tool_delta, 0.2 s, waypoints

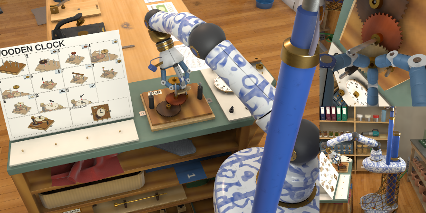R 41 814 1036, 33 86 -39, -24 48 84, 11, tips 0 -14 133, 11 6 133, -12 7 133. Base. Camera 1788, -3 65 76, 100 5 0

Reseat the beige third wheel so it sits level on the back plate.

R500501502499499501489t500505497i493495495m507496495 B500499500
